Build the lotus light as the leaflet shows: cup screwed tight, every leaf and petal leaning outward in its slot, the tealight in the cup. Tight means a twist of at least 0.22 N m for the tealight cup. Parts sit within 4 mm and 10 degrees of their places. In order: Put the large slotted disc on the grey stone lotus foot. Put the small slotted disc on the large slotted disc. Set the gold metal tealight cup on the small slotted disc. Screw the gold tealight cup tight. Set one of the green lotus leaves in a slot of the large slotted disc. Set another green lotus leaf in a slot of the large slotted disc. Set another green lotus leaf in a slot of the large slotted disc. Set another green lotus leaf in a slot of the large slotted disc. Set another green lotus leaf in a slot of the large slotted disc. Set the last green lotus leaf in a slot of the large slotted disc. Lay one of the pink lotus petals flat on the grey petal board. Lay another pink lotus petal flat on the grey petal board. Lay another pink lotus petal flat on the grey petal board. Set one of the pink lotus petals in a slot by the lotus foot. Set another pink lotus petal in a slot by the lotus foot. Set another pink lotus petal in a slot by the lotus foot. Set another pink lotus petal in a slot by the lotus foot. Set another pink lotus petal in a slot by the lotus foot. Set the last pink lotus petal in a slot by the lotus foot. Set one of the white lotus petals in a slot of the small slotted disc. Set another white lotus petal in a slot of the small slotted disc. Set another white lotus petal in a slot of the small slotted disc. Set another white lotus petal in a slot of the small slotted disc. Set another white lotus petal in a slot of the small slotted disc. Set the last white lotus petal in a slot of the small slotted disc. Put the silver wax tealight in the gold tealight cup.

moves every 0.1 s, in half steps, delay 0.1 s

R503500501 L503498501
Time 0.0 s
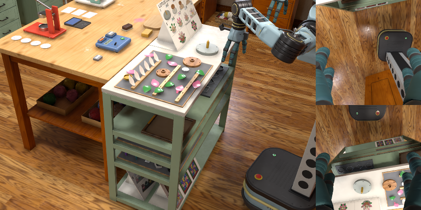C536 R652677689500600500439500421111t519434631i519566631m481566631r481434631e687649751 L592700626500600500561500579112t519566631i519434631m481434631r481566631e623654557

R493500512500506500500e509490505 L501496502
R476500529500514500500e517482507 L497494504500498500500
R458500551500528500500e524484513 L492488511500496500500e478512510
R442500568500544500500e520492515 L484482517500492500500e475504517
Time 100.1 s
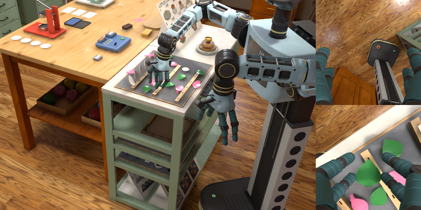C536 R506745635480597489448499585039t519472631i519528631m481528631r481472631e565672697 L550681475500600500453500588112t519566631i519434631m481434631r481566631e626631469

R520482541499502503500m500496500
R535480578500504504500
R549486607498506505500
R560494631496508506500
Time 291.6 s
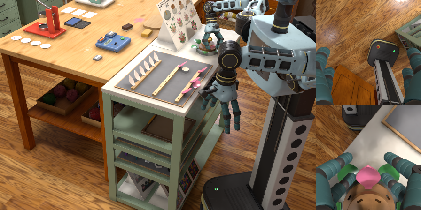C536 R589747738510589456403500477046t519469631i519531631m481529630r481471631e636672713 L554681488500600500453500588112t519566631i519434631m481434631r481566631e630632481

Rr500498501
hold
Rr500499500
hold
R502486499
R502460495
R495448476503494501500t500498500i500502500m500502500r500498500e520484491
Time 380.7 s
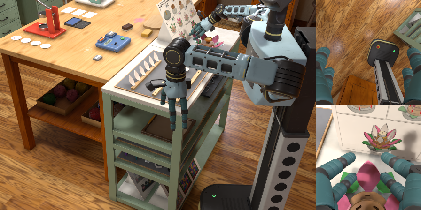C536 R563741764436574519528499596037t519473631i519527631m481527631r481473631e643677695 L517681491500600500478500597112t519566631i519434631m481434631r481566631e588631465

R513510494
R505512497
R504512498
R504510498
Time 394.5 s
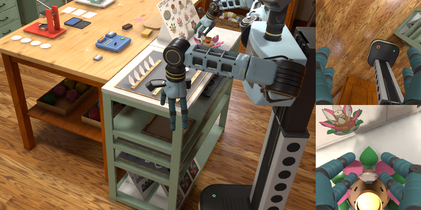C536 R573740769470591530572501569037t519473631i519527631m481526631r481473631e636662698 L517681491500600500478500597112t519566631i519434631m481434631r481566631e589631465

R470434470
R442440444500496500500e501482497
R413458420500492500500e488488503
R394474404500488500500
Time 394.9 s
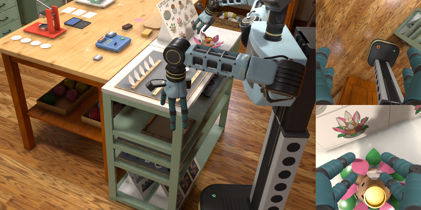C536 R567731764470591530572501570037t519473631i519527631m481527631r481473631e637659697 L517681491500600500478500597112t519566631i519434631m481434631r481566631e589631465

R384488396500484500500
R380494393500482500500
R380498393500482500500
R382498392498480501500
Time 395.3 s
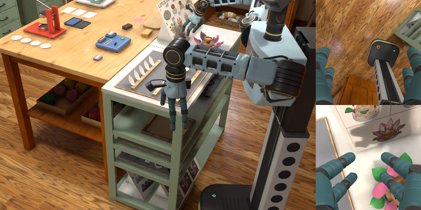C536 R548729748469591528566500575037t519473631i519527631m481527631r481473631e631659700 L516681491500600500478500597112t519566631i519434631m481434631r481566631e589631465

R382498392498480501500
R382498392500480500500
R382498392500480500500
R383498394500480500500
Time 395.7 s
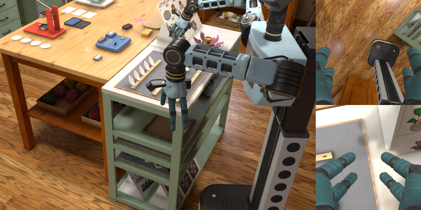C536 R529729731466591524557500582037t519473631i519527631m481527631r481473631e619664703 L517681491500600500478500597112t519566631i519434631m481434631r481566631e589631465

R384498396501482502500
R388500401501484502500
R398504407501486502500
R409510417499488503500
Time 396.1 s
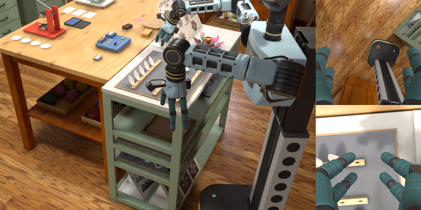C536 R510729715464591521549499587037t519473631i519527631m481527631r481473631e604673704 L516681491500600500478500597112t519566631i519434631m481434631r481566631e589631465

R427522431
R444534447
R466542465501498502500
R482542482
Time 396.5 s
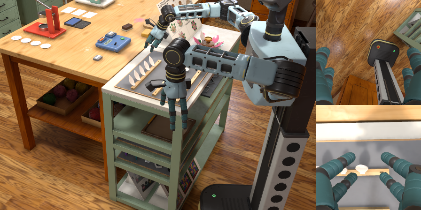C536 R497733704463591519545500589037t519473631i519527631m481527631r481473631e593679702 L516681491500600500478500597112t519566631i519434631m481434631r481566631e589631465

R494530492
hold
hold
hold
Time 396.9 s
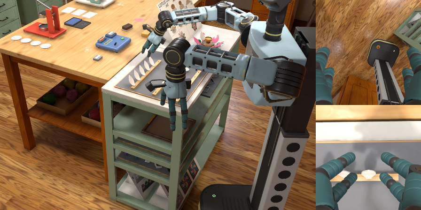C536 R496738703463591519545500589037t519473631i519527631m481527631r481473631e592680701 L517681491500600500478500597112t519566631i519434631m481434631r481566631e589631465

hold
R504516498i500501500m500501500r500499500e496494500
R506532499502498499500e497500499
R506544499
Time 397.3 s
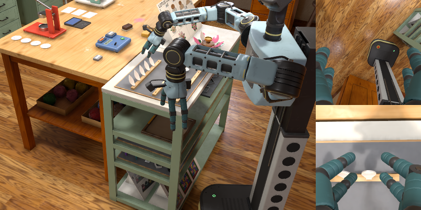C536 R496740703463591519545500589038t519473631i519527631m481527631r481473631e592680701 L517681491500600500478500597112t519566631i519434631m481434631r481566631e589631465

R504544500
R502538499
R502532499
hold
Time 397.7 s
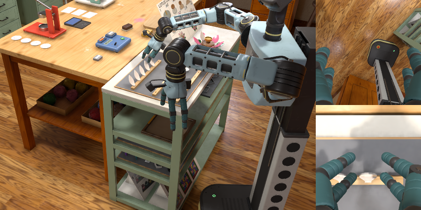C536 R496747703463591519544499590038t519473631i519527631m481527631r481473631e591682701 L517681491500600500478500597112t519566631i519434631m481434631r481566631e589631465

hold
hold
Rt500505500i500495500m500495500r500505500
Rt500504499i500495499m500495499r500505499
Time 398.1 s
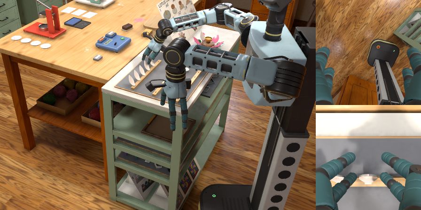C536 R496748703463591519544499590037t519474631i519527631m481527631r481473631e591682701 L517681491500600500478500597112t519566631i519434631m481434631r481566631e589631465

Rt500504500i500495500m500495500r500504500
Rt500503499i500495499m500496499r500504499
Rt500506499i500491498m500492498r500508498
Rt500508497i500488496m500487496r500513496
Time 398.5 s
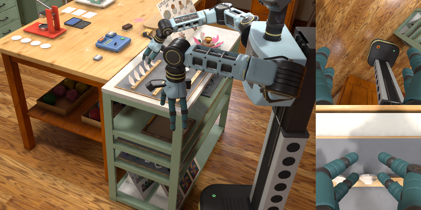C536 R496748703463591519544499590025t519479630i519520631m481522631r481477631e591682701 L517681491500600500478500597112t519566631i519434631m481434631r481566631e589631465

Rt500499501i500502501m500500501r500501501
R502500499r500500501
hold
Ri500504501
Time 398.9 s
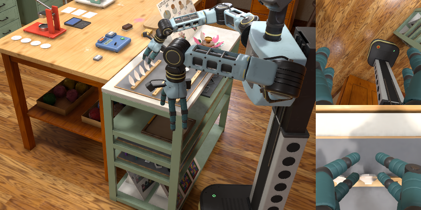C536 R496748703463591519544499590025t519479631i519521631m481523632r481477631e591682701 L517681491500600500478500597112t519566631i519434631m481434631r481566631e589631465

Rt500499500
R502496499r500502500
R502492499
R502486499498502501500m500498499
R504480498
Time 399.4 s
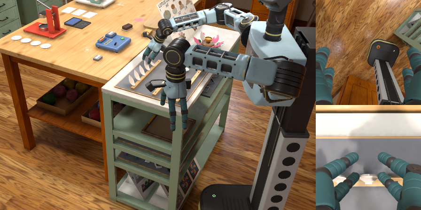C536 R496747703463591519544499590028t519478631i519522631m481523632r481477632e591682701 L517681491500600500478500597112t519566631i519434631m481434631r481566631e589631465

R504472500r500502499
R504466500m500498499
R502464499
R502466499
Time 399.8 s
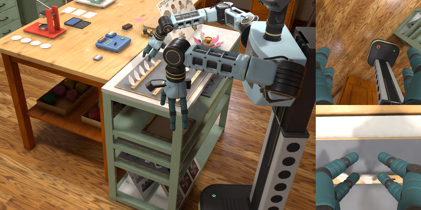C536 R496743703463591519545500589028t519478631i519522631m481523631r481477631e592680701 L517681491500600500478500597112t519566631i519434631m481434631r481566631e589631465

R502474499
R502484499
Rm500497500
hold
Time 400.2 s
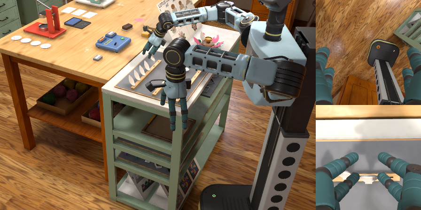C536 R496739703463591519545500589028t519478631i519522631m481523631r481477631e592680701 L517681491500600500478500597112t519566631i519434631m481434631r481566631e589631465

hold
R519486513500496500500m500497499
R538476528500492500500r500503499
R569472551500486500500
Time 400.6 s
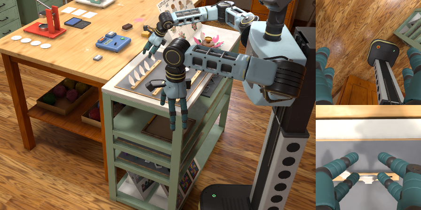C536 R498738704462591518544500590028t519478631i519522631m481522631r481477631e595678702 L516681491500600500478500597112t519566631i519434631m481434631r481566631e589631465

R595478570499478498500
R614482585498470496500
R622484592498462496500
R625484595498458496500
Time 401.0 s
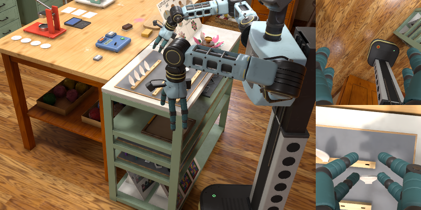C536 R514735716461591512530500595028t519478631i519522631m481523631r481477631e611669704 L517681491500600500478500597112t519566631i519434631m481434631r481566631e589631465

R625484595499456498500e594454488
R626484597498454501500
R626484597498454501500
R625484595497456504500
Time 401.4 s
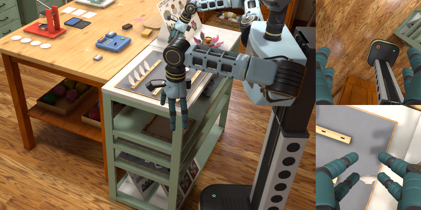C536 R534733731460592502505500600028t519478631i519522631m481523631r481477631e625662702 L517681491500600500478500597112t519566631i519434631m481434631r481566631e589631465

R623484594499458503500r500503500
R615486587499464503500
R607488580499468503500
R593492569499476503500m500497500
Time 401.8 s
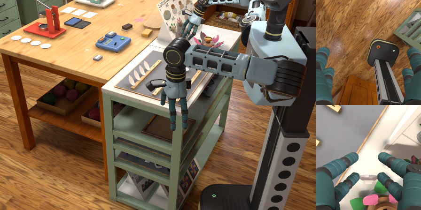C536 R553731745459591492484501599028t519478631i519522631m481523631r481477631e631662700 L517681491500600500478500597112t519566631i519434631m481434631r481566631e589631465

R578500556501482502500
R553516537
R532528520
R515526508m500496499r500504499
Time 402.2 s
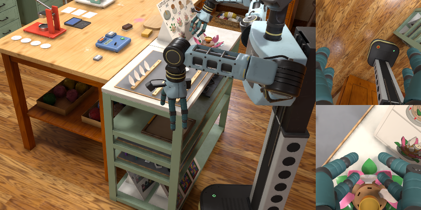C536 R563732753458590489476501597028t519478631i519522631m481523631r481477631e632664700 L517681491500600500478500597112t519566631i519434631m481434631r481566631e588631465

hold
hold
hold
hold
R511500499
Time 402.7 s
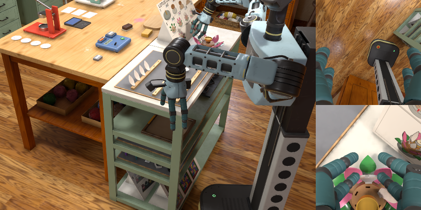C536 R564734753459591489476501597028t519478631i519522631m481522631r481478631e631665700 L517681491500600500478500597112t519566631i519434631m481434631r481566631e589631465

R521500501500502500500
R529502504
R529502504
R521504503
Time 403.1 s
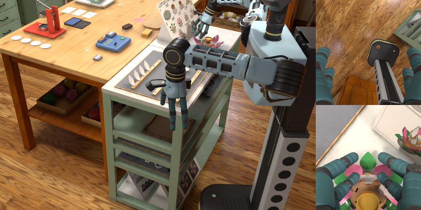C536 R567735754459590490477501597028t519478631i519522631m481522631r481478631e633664700 L517681491500600500478500597112t519566631i519434631m481434631r481566631e589631465

R513508500
R506510499m500496498r500504498
R504510498
R502510499
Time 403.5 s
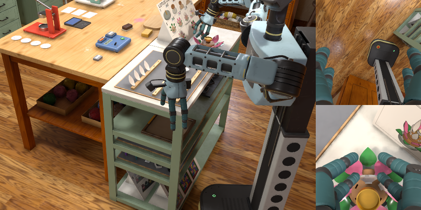C536 R568737754459591490477501597028t519478631i519522631m481522631r481478631e633665700 L517681491500600500478500597112t519566631i519434631m481434631r481566631e588631465

R504510498
R504508498
hold
hold
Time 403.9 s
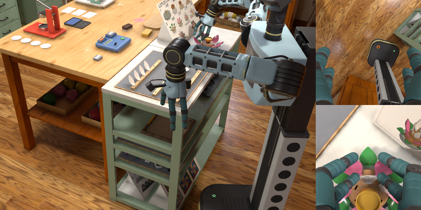C536 R569738754459591490477501597028t519478631i519522631m481522630r481478630e633665700 L517681491500600500478500597112t519566631i519434631m481434631r481566631e588631465

Rm500497500
Rr500504500
hold
hold
